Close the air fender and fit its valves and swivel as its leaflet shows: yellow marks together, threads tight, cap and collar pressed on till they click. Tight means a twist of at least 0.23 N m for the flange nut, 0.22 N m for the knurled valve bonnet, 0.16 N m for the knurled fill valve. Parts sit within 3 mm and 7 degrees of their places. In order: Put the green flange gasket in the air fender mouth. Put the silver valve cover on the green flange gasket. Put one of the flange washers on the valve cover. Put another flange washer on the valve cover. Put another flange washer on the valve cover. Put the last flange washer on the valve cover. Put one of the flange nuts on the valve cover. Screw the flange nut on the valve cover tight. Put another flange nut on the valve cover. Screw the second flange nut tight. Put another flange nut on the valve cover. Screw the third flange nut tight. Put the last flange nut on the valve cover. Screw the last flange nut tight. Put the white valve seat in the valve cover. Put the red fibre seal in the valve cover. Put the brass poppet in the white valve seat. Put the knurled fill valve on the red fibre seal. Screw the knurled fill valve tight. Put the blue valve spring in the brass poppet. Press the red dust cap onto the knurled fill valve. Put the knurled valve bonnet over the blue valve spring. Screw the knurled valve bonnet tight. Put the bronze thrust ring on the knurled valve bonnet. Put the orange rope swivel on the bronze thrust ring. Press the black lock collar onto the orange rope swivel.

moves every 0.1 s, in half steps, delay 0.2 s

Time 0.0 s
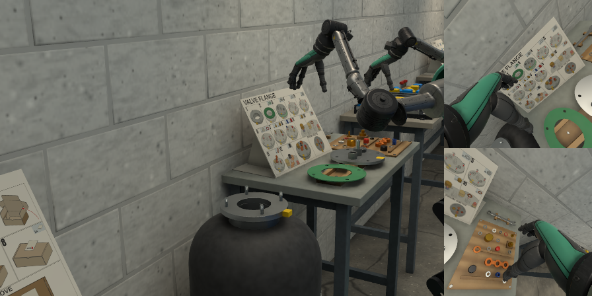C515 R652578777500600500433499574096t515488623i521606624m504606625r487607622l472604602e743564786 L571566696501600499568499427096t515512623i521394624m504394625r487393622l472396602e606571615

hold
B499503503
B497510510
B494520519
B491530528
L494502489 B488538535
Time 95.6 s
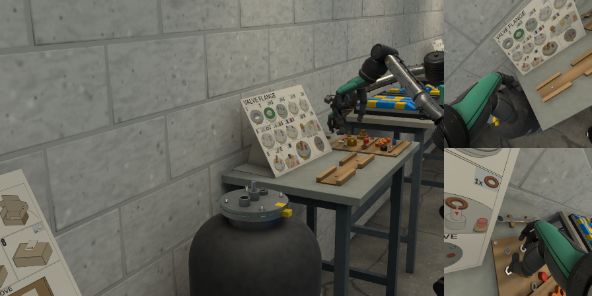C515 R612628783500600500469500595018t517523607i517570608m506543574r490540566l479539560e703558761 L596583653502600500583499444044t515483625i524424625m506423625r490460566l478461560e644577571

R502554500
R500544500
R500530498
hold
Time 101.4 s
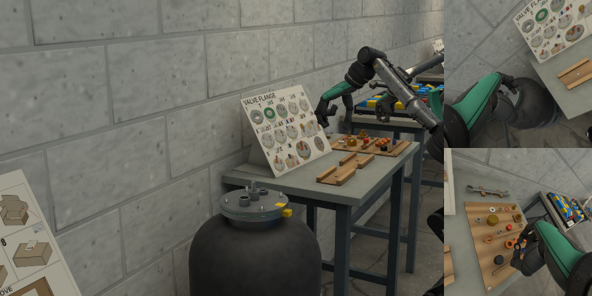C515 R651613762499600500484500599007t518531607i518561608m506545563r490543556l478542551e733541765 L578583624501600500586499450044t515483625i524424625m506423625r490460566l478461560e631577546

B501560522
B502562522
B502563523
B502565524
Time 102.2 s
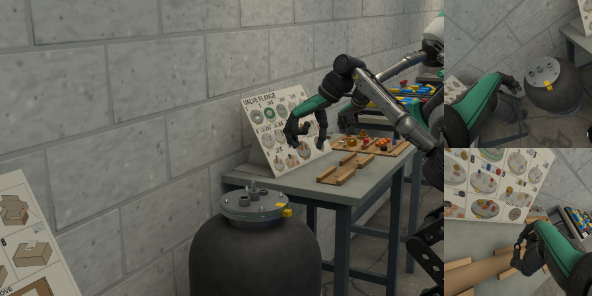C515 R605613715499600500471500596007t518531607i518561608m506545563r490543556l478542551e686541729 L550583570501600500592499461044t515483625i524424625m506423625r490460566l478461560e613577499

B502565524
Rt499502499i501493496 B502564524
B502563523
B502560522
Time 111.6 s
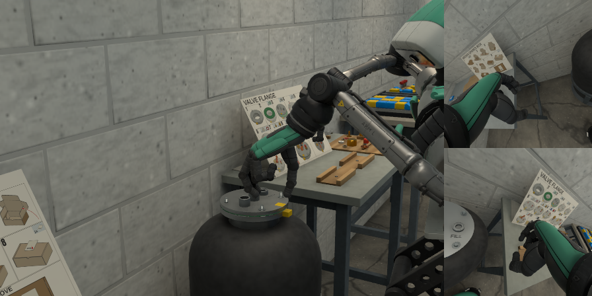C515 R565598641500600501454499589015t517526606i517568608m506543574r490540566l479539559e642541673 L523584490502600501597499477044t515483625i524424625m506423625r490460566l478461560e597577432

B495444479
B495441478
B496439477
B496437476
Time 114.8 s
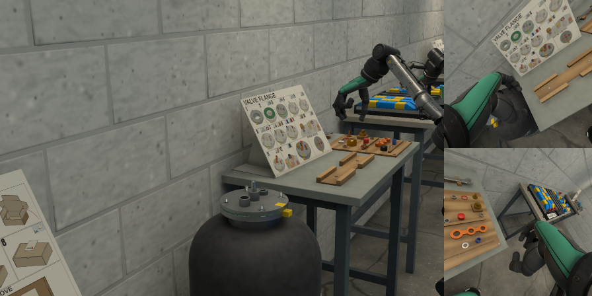C515 R694598779500600501491499600015t517526606i517568608m506543574r490540566l479539559e778541780 L598583655502600500582499442044t515483625i524424625m506423625r490460566l478461560e645577573

hold
hold
Rt500500501i500501502m500500501
Rt501494509i500509511m499501512
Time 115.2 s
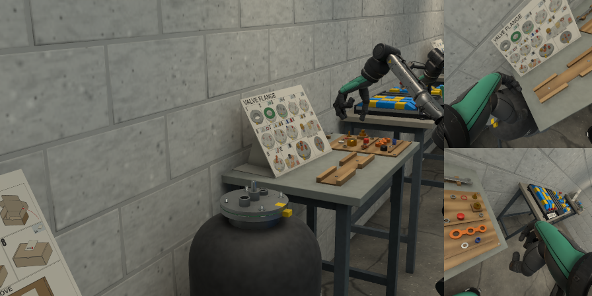C515 R694598779500600500491500600015t517526606i517568608m506543574r490540566l479539559e778541780 L598583655502600500582499442044t515483625i524424625m506423625r490460566l478461560e645577573

Rt500481517i500523517m498512533
Rt499469516i504531514m499542547
Rt501469508i505524506m501555538
Rt499481500i506511500m502550517
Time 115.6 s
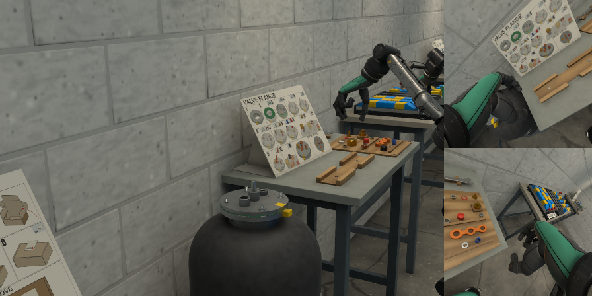C515 R694598779500600500491500600027t518519616i517579619m506544588r490540566l479539559e777541780 L598583655502600500582499442044t515483625i524424625m506423625r490460566l478461560e645577573

Rt498491498i504505498m502529502
Ri502504499
Rm500504500
hold
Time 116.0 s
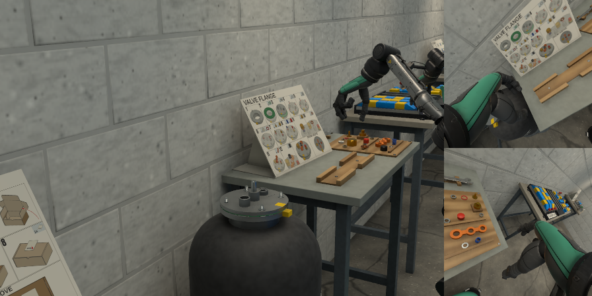C515 R694598779500600500491500600096t517489623i523603625m506602625r490540566l479539559e777541780 L598583655502600500582499442044t515483625i524424625m506423625r490460566l478461560e645577573

R494506501500504500500t500510501i500490501m500494500
R482520500500512500500t500516501i500485501m500488500
R467540504500520500500t500516501i500487501m500488500
R452556505500530500500t500513500i500488500m500488500
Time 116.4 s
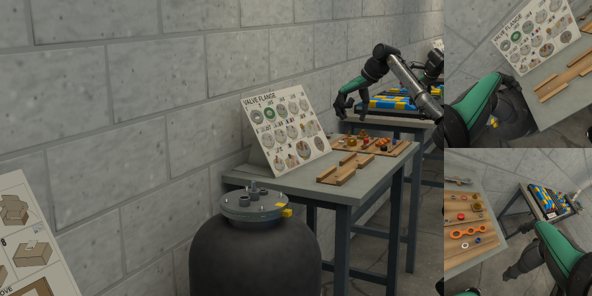C515 R694598779500600500492500600096t515489623i523604625m506605625r490540566l479539559e777541780 L598583655502600500582499442044t515483625i524424625m506423625r490460566l478461560e645577573

R442568507500536500500t500513500i500488500m500488500
R436574506502540500500t500514500i500489500m500488500
R440570504502538502500t500513500i500488500m500488500
R451556502502532502500t500510500i500488500m500488500
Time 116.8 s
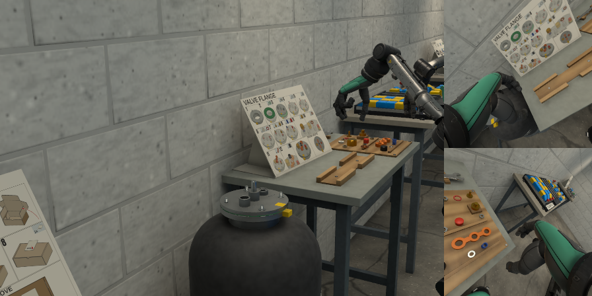C515 R685609780501600500511500599064t515508624i523585625m506589625r490540566l479539559e760541782 L598583655501600500582499442044t515483625i524424625m506423625r490460566l478461560e645577573

R465538503500522502500t500507500i500495500m500488500
R479524502500512502500t500501500i500495500m500495500
R489512502500506502500t500502500m500495500
R496506501500504500500t500508499i500494499m500496499r500500499
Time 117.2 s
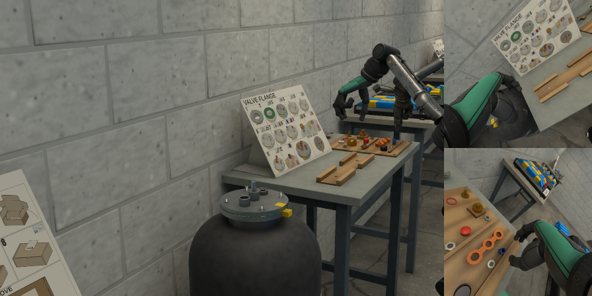C515 R674621781500600500534499594036t515522624i523572625m506574625r490540566l479539559e742546781 L598583655502600500582499442044t515483625i524424625m506423625r490460566l478461560e645577573

R496504501t499500500i500499500m500498500r499500500
R498502500500502500500t500506499i500496499m500497499r499500500
Rt500497500i500501500m500501500r500500501
hold
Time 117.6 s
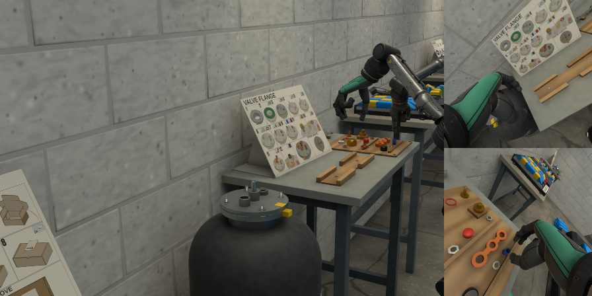C515 R673623782500600500537500593026t515527624i523568625m506569625r490540565l479539559e740548781 L598583655501600500582499442044t515483625i524424625m506423625r490460566l478461560e645577573

R500500500t500497501m500501501
hold
hold
hold
hold
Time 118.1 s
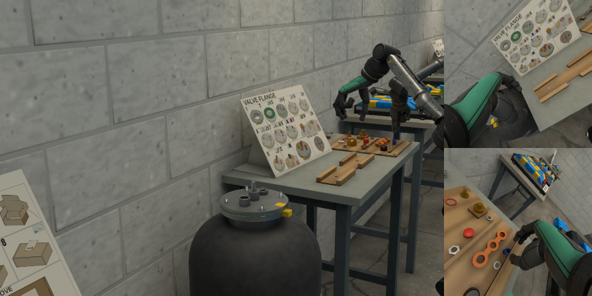C515 R672624782500600500538500593030t515524625i523569625m506569626r490540566l479539559e740548781 L598583655502600500582499442044t515483625i524424625m506423625r490460566l478461560e645577573

R500514498
R500530498
R500540500
R500538500e488510498
R500530500
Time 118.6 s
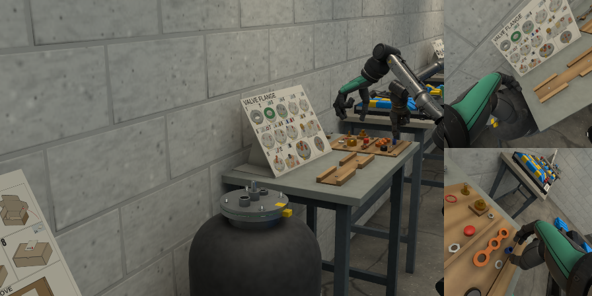C515 R672628781500600500538500593030t515524625i523569625m506569626r490540566l479539559e739549781 L598583655502600500582499442044t515483625i524424625m506423625r490460566l478461560e645577573

R500522498
hold
hold
R500498502
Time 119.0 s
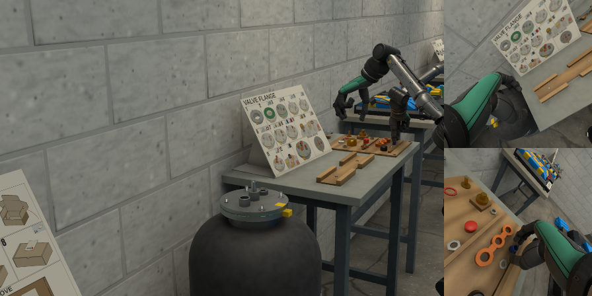C515 R672634781500600500538500593030t515524625i523569625m506569626r490540566l479539559e737551780 L598583655502600500582499442044t515483625i524424625m506423625r490460566l478461560e645577573

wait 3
Rt500506500i500496501m500494500
hold
Rt500506500i500495500m500494500
Rt500505500i500493500m500494500
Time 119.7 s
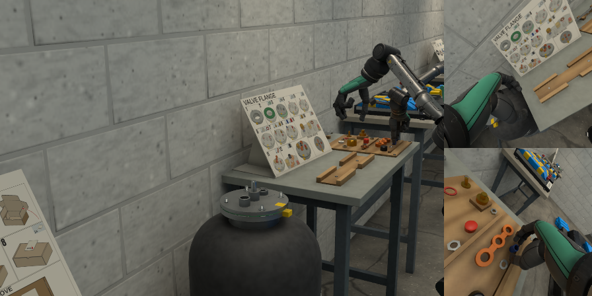C515 R672634781500600500538500593028t515525625i523568625m506568626r490540566l479539559e737552780 L598583655502600500582499442044t515483625i524424625m506423625r490460566l478461560e645577573

Rt500505500i500493500m500494500
Rt500505500i500494500m500494500
Rt500505500i500493500m500494500
Rt500503499i500497499m500498499
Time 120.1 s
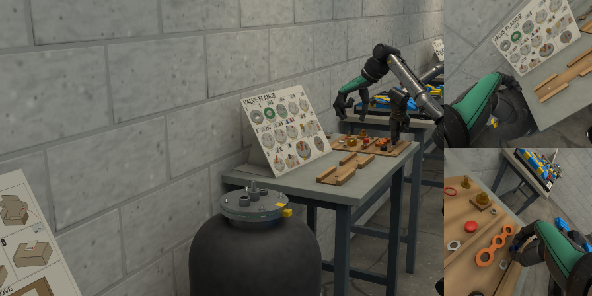C515 R672634781500600500538500593013t515532625i524561626m506560626r490540566l479539559e737552780 L598583655502600500582499442044t515483625i524424625m506423625r490460566l478461560e645577573

Rt500507497i499496498m500497498r500500498l500501499
Rt501508497r500500497l501500497
hold
Rt501506498r500500497l501500497
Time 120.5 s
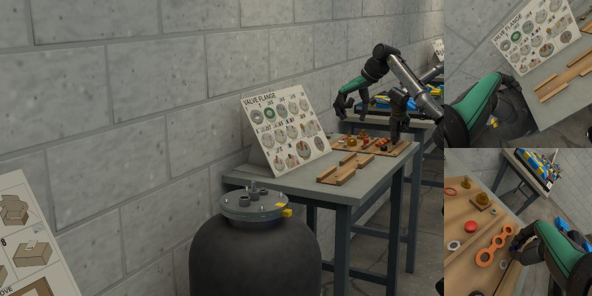C515 R672633781500600500538500593010t515533625i524558626m507558626r490540566l479539559e737552780 L598583655502600500582499442044t515483625i524424625m506423625r490460566l478461560e645577573

R500494500
R502482500r500500497l500501498
R506478511
R515484529
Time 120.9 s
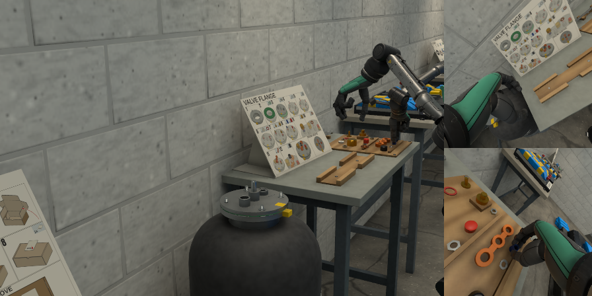C515 R672633781500600500538500593009t515534624i524558626m507558626r490540562l479539555e737552780 L598583655502600500582499442044t515483625i524424625m506423625r490460566l478461560e645577573

R517496538r500501499l500501499
R516500534
R510504520
R505504507t501506499r500501499
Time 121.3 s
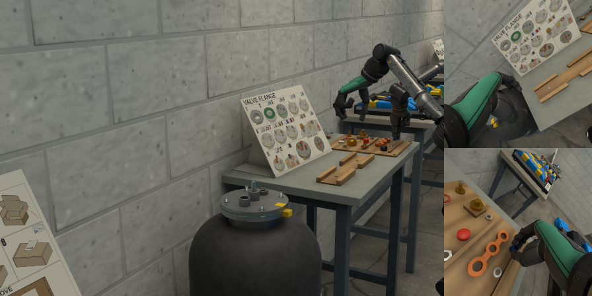C515 R675630786500600500538500593009t515534624i524558626m507558626r490540560l479540554e741550781 L598583655502600500582499442044t515483625i524424625m506423625r490460566l478461560e645577573

R500506500
hold
R500502500
hold
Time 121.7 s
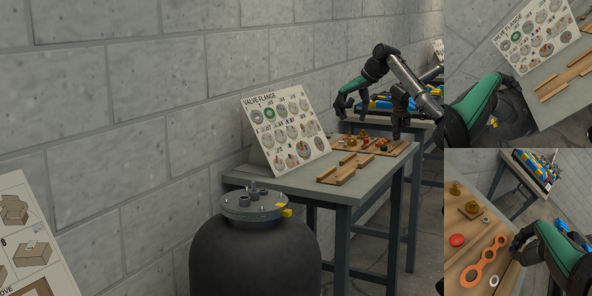C515 R676631789500600500538500593009t515533624i524558626m507558626r490541559l479541553e743551782 L598583655502600500582499442044t515483625i524424625m506423625r490460566l478461560e645577573

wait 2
R500504500
R500508500
R500510500
R500508500
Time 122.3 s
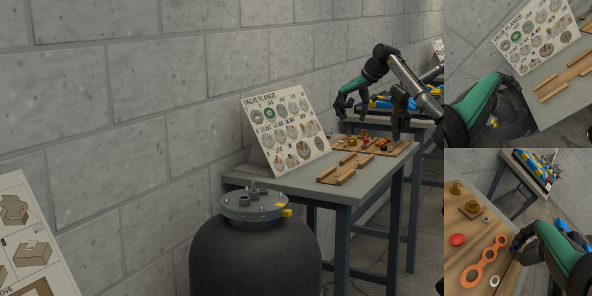C515 R676632789500600500538500593009t515533625i524558626m507558626r490542559l479541553e742551782 L598583655502600500582499442044t515483625i524424625m506423625r490460566l478461560e645577573

hold
hold
hold
R500500500t500503499i500498499m500499499
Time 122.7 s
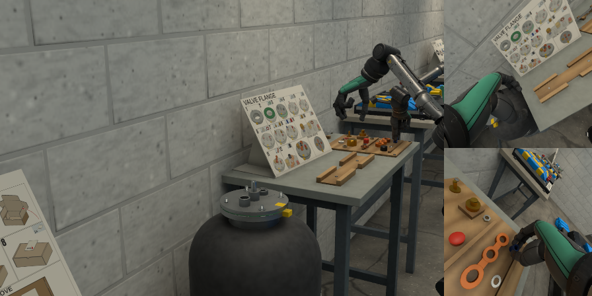C515 R676634789500600500538500593009t515533625i524558626m507558626r490542559l479541553e742552782 L598583655502600500582499442044t515483625i524424625m506423625r490460566l478461560e645577573

Rt500501500i500499500m500499500
Rt500499500i500501500m500501500
Rt500498500i500502500m500502500
Rt500498500i500503500m500503500
Rt500497500i500503500m500503500
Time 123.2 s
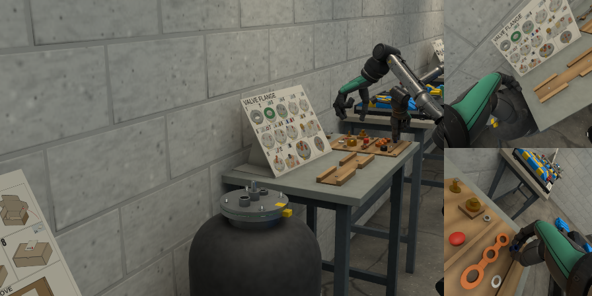C515 R676634789500600500538500593011t515532625i524559626m507558626r490542559l479541553e742552782 L598583655502600500582499442044t515483625i524424625m506423625r490460566l478461560e645577573

Rt500492500i500508500m500509500r500500502l500500502
Rt500493500i500508500m500509500l500498503
hold
Rt500499500r500500502l500499504
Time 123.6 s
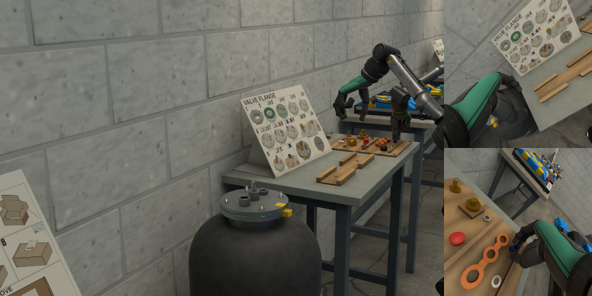C515 R676634789500600500538500593023t515527625i524565626m507565626r490542560l479541554e742552782 L598583655502600500582499442044t515483625i524424625m506423625r490460566l478461560e645577573

hold
Rr500500502
Rr499500502
hold
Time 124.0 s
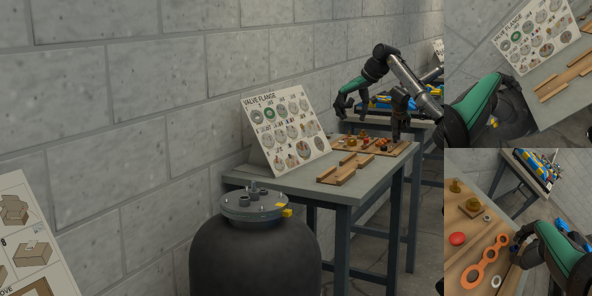C515 R676634789500600500538500593030t515524625i524569626m507570626r490541563l478539559e742552782 L598583655502600500582499442044t515483625i524424625m506423625r490460566l478461560e645577573

R500494500r500500502l501500501
R500486500
R500476498r500499501
R499466496r500499501
R496462491
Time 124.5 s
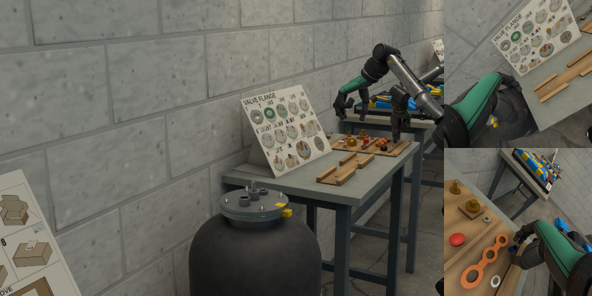C515 R676632789500600500538500593030t515524625i524569626m507570626r490541565l479539560e742551782 L598583655502600500582499442044t515483625i524424625m506423625r490460566l478461560e645577573

R493466486
R493480486
R495490493
hold
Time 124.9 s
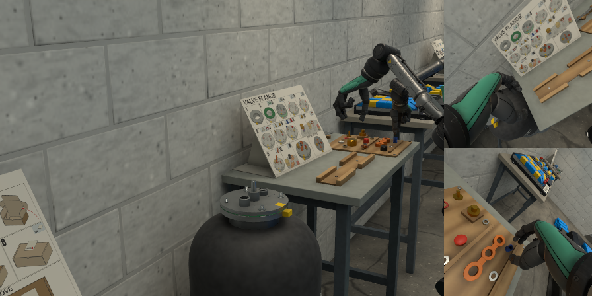C515 R675625787500600500538500593030t515524625i524569626m507570626r490540566l479539560e743548782 L598583655502600500582499442044t515483625i524424625m506423625r490460566l478461560e645577573

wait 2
Rt500499500i499502500m500499499
Rt500491501i498511502m499491494
Rt500478501i496524501m498478477
Rt500469499i495531498m499477462
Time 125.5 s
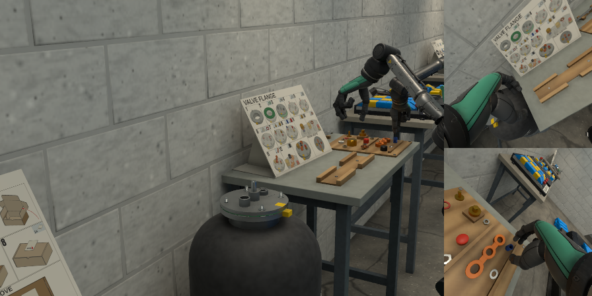C515 R674625786500600500538500593030t515524625i524570626m507569625r490540566l479539560e742548781 L598583655502600500582499442044t515483625i524424625m506423625r490460566l478461560e645577573

Rt500472497i494525496m501486462
Ri495514497m501497475
Rm500498489
Rm500499493
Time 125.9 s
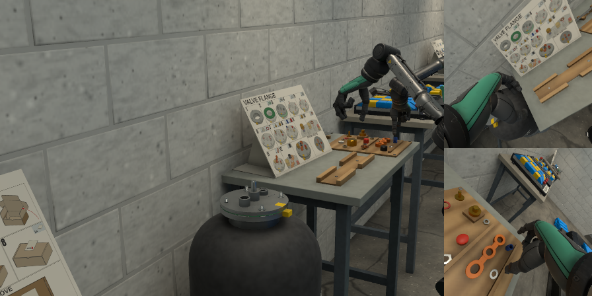C515 R674625786500600500538500593062t515495625i518601625m506545588r490540566l479539560e742548781 L598583655502600500582499442044t515483625i524424625m506423625r490460566l478461560e645577573

hold
hold
R492504480500506500500t500509502i499491502
R481510462500512500500t500515502i499486502
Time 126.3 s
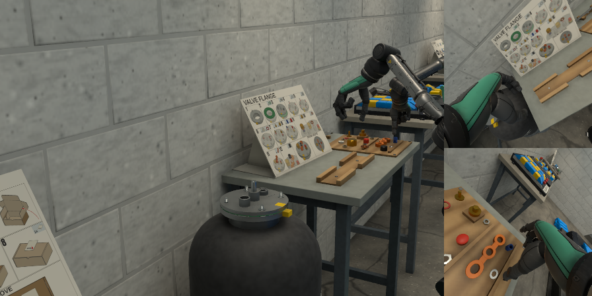C515 R674625786500600500538500593072t515488623i515606624m506544575r490540566l479539560e742548781 L598583655502600500582499442044t515483625i524424625m506423625r490460566l478461560e645577573

R474514446500518500500t501515500i500484498
R474514444500520500500t500512495i500489494
R480510455500516500500t500510489i500490487
R487508473500510500500t500511484i501489485
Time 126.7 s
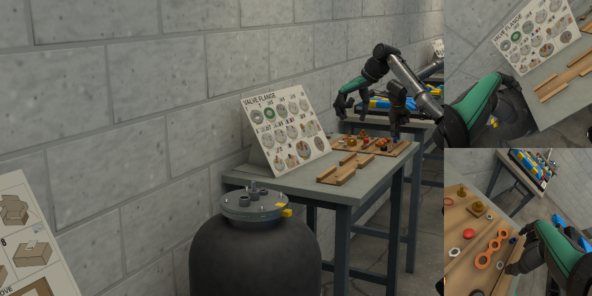C515 R671626780500600500545500589052t515501625i515592625m506544574r490540566l479539560e736549780 L598583655501600500582499442044t515483625i524424625m506423625r490460566l478461560e645577573

R493504486t501509487i502489489
R497502493500502502500t501511492i502490495
R499500496500502500500t500503499i500499500l500500499
Rt501514496i502488495m500500498r500500498l500500498
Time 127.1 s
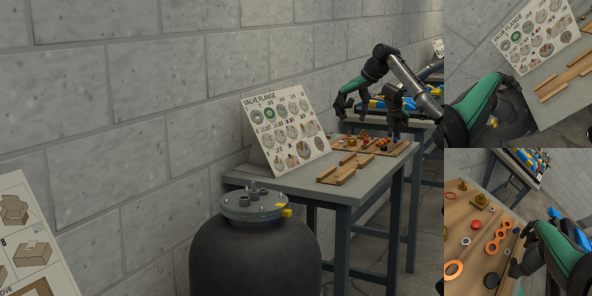C515 R668628773500600501552500585030t516515610i516577609m506544574r490540566l479539560e729551777 L598583655502600500582499442044t515483625i524424625m506423625r490460566l478461560e645577573

Rt500503499i500497499m500499500r500500501l500500499
Rt501502499i500498500m500500501r500500501l500500501
Rl500500501
hold
